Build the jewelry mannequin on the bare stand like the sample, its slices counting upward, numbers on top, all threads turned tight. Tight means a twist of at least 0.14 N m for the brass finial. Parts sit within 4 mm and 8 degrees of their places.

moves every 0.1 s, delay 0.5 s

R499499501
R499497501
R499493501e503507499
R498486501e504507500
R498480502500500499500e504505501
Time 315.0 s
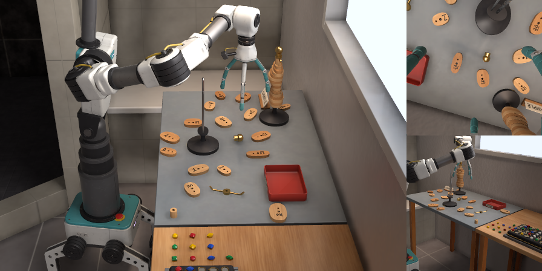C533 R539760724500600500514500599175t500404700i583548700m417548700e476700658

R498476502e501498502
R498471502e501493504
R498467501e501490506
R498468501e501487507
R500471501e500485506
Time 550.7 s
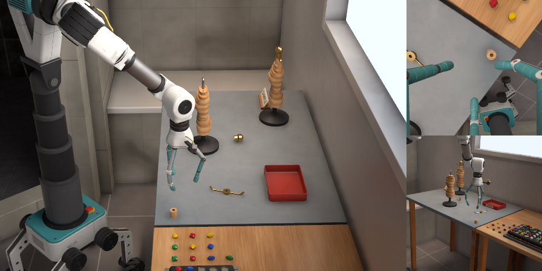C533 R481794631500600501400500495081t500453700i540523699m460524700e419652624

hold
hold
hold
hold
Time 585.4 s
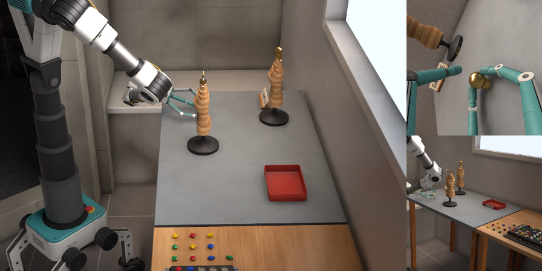C533 R501812785592536483465593506034t500469699i519507700m482507700e458748718

R499499499i499500500m501500500
Rt500499500i500501500m500501500
Rt500498500i500501500m500501500
Rt500497500i501501500m499501500
Rt500497500i502501500m498501500
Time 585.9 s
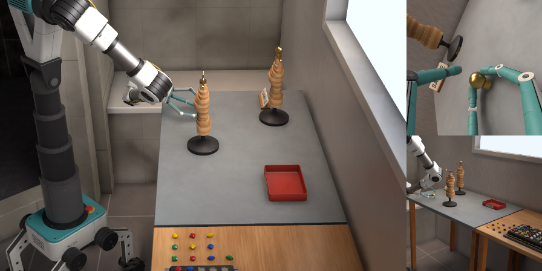C533 R501812785592536483465593506034t500469699i519507700m482507700e458748718

R499498500t500496500i505504499m495504499
Rt500499500i507506499m493506499
Rt500501500i505506499m495506499
Rt500503500i502503500m498503500
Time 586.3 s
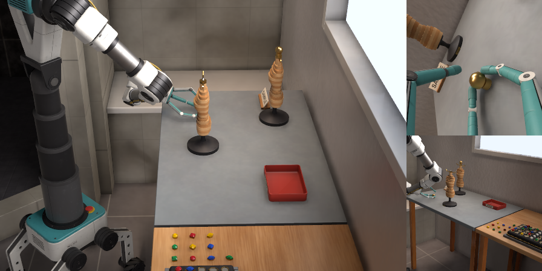C533 R501812785592536483465593506038t500468699i520508701m480508701e458748718

Rt500504500
R499498500500500503500t500504500i499501500
R500497500501500507500
R501496499502500513500t500501500
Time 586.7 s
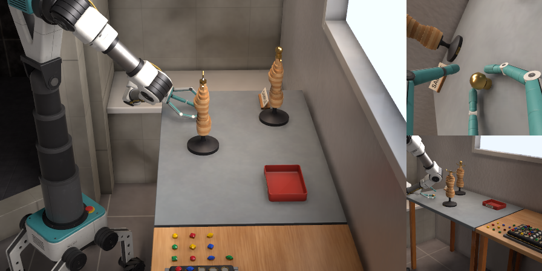C533 R501812784592536483465593506051t500465699i527514700m473514700e458748718

R503494499504500519500
R505493499505500525500
R506493499506500530500
R506493499506500532500m501500500
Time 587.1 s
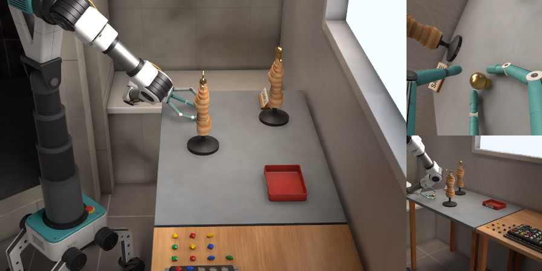C533 R501812785591538483463593506049t500469699i527515700m473515700e458748718

R505494499506500534500
R505495500506500534500
R504496500506500534500
R504497500506500534500
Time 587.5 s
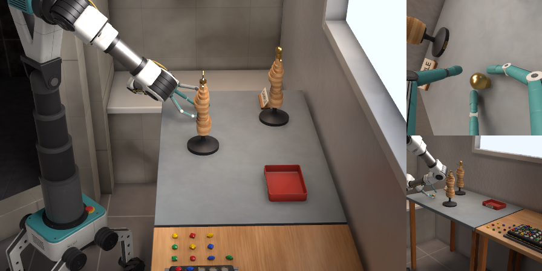C533 R502812784576563486438578511048t500470699i526516700m473515700e465741709

R503498499506500533500
R503498500506500529500
R502497500505500524500
R501498500503500517500
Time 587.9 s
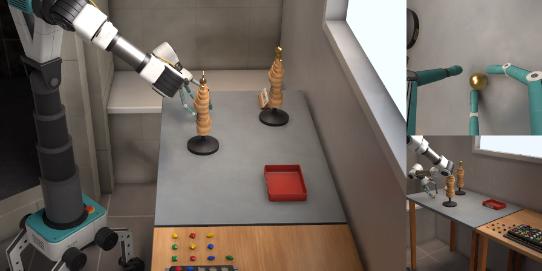C533 R503813784545589491412546516048t500470699i526516700m474515700e471732701

R501498500502500511500
hold
R499498500
hold
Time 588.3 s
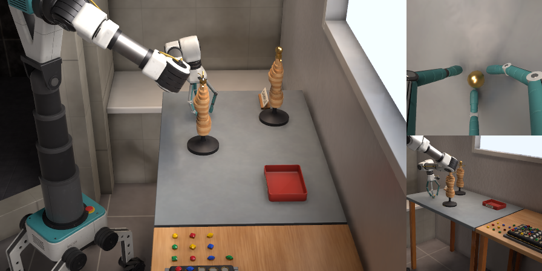C533 R502813785514599497403514518048t500470699i526516700m474515700e474727698

R498498499500500500500
hold
Rt500504500i496498500m504498500
R499499500t500505500i495497500m505497500
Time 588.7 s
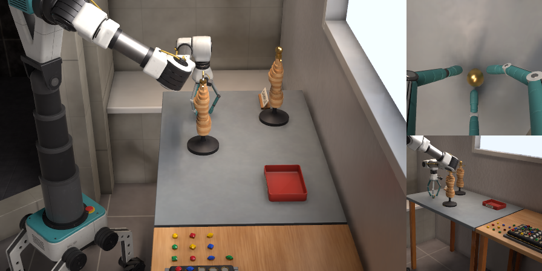C533 R502813785501600500402501518048t500470699i526516700m474515700e475725698

Rt500505500m505497500
Rt500505500i495497500m505497500
Rt500505500i495497500m505497500
Rt500505500m505497500
Rt500505500i495497500m505497500
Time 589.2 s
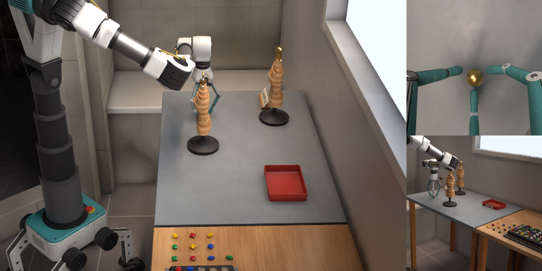C533 R502813785500600500402500518043t500472699i524514700m476514700e475725698

Rt500505500i500500499m501500499
Rt500502499i496498498m505498498
Rt500506497i490494496m510495496
Rt500509497i484490495m515491495
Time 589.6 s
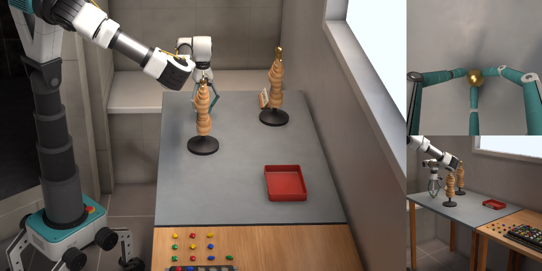C533 R502813785500600500402500518029t500479699i519511700m482510700e475725698

Rt500510497m515491495
Ri485492495
hold
Rt500510497m515493495
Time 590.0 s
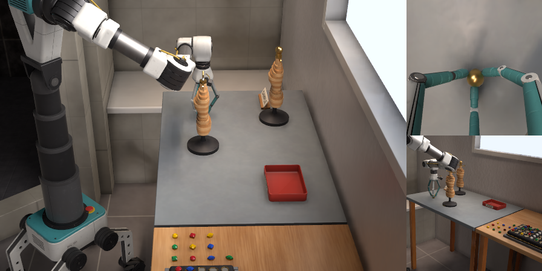C533 R502813785500600500402500518027t500481699i518511699m483510700e475725698

hold
hold
R499493500
R499485499
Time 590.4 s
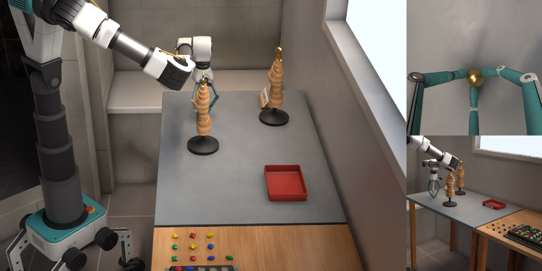C533 R502813785500600500402500518025t500482699i517510699m484508699e475725698

R499471498
R498458496
R499443493
R500434490
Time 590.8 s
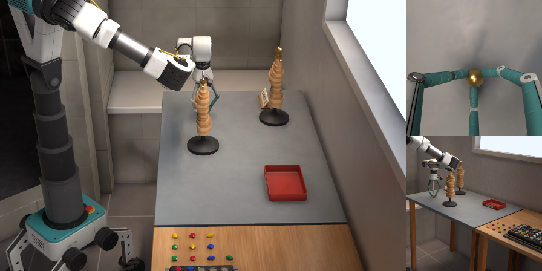C533 R502813785500600500402500518025t500482699i517510699m484509699e475725698

R500429485500495500500
R499429482500490501500
R499429478499484501500
R500430476499479500500
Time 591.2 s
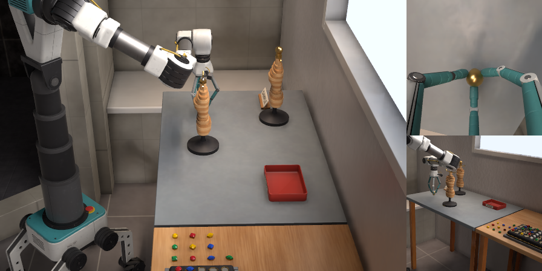C533 R502803784501600500402501518025t500482699i517510699m484509699e477722696

R500431473499475500500
R500433470500472500500
R499436465500470501500
R498439461500470501500
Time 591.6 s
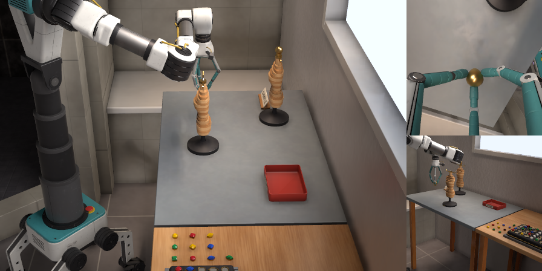C533 R502776777500600500400500508025t500482699i517510699m484509699e480709688

R496445455499470501500
R495452448499471500500
R495466441499472500500
R496479437500475500500
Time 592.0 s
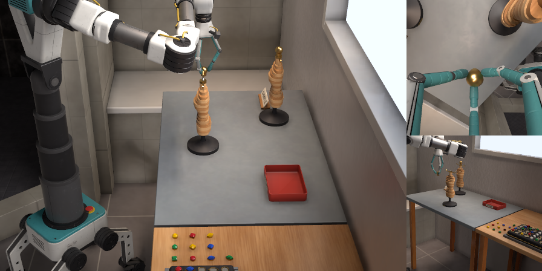C533 R503755769501600501402501480025t500482699i517510699m484509699e481700682

R498493440500479501500
R500502447500484500500
R500506462500490500500
R499507475e479482480
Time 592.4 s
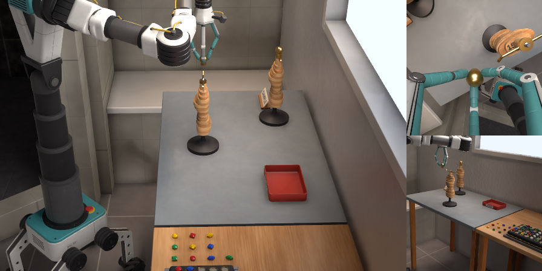C533 R502737752500600500415501447025t500482699i517510699m484509699e478687669

R499504488e490493491
R499501495
R499499499499500500500
hold
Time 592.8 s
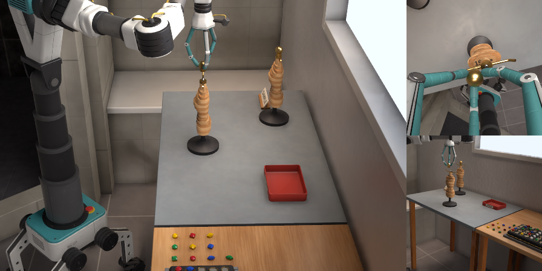C533 R502735732500600501431501428025t500482699i517510699m484509699e465671650

hold
hold
R498500501
R498502501
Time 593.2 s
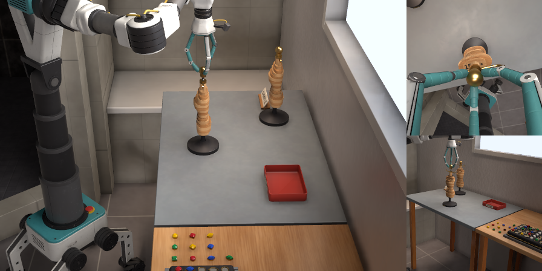C533 R502737727500600501433501426025t500482699i517510699m484509699e460666645

R498504501
R498504501
R498503501
R498503501
R498503500
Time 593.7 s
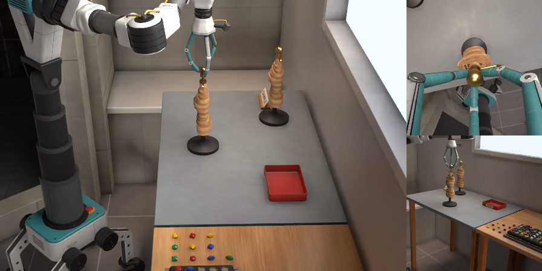C533 R502737727500600500433500426025t500482699i517510699m484509699e460667645

R498503500
R498498500
hold
hold
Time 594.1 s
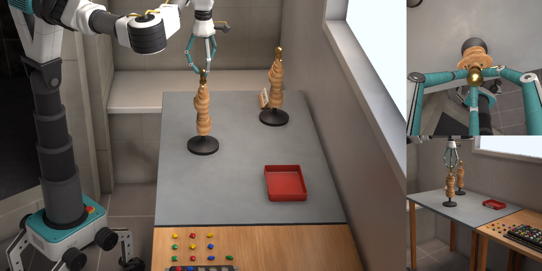C533 R502739727500600500433500426025t500482699i517510699m484509699e460667645

hold
hold
hold
R498498501500511500500
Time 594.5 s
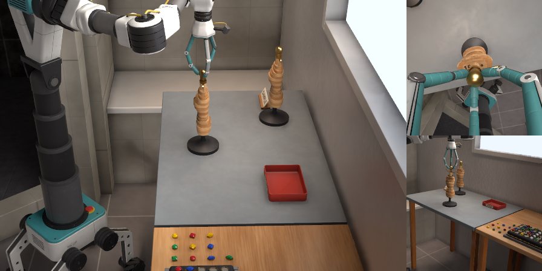C533 R502740727500600500433500426025t500482699i517510699m484509699e460667645

R499498501500524500500t500513496i481490493m519491493
R499499501500542500500i479490493m520490493
R499499500500556499500
R499498500500564499500t500513496m520489493
R499498500500567499500
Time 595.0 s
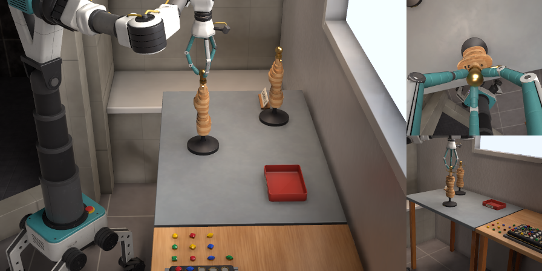C533 R502740727500600500433500426025t500482699i517510699m484509699e460667645

R499498500500568500500
R498498500500569500500
R498498500500569500500
R498498500500569499500
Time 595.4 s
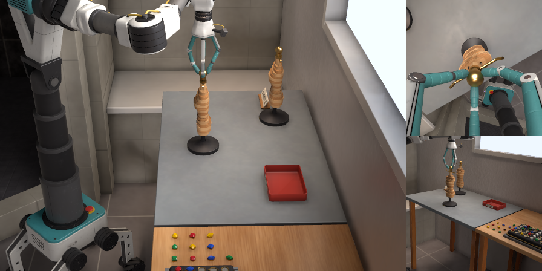C533 R502740727500600500405500470024t500482699i517510699m485509699e460666645

R498498500500568499500e499501499
R498498500500568500500
R498498501500568500500i478491492m519489492
R498498501500569500500
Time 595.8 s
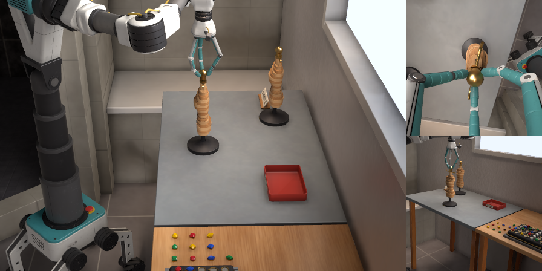C533 R502740727500600500408500540024t500482699i518510699m485509699e460666646

R498498501500569499500
R498498501500569499500
R498498501500568500500
R498498501500568500500
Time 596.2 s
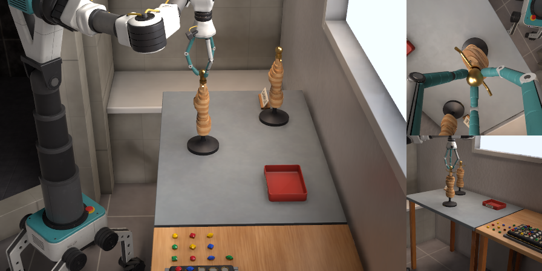C533 R502740727500600500478500597024t500482699i518510699m485509699e460666645

R498498501500569500500
R498498501500569499500
R498498501500569499500e498500498
R498498501500568499500
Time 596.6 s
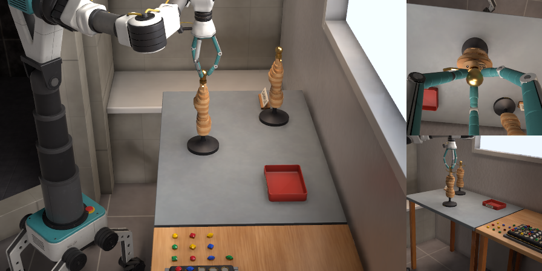C533 R502740727500600499557500582024t500482699i517510699m484508699e460666646

R499498501500568500500
R499498501500569500500
R499498501500569500500
R498498501500567499500
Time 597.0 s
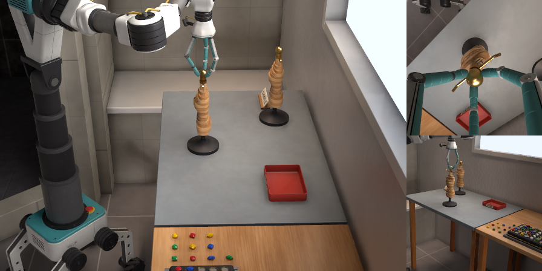C533 R502740727500600499597501523024t500482699i517510699m484508699e460665646

R499498501500559499500
R499498501500548499500i480489493m521491492
R499498500500531500500
hold
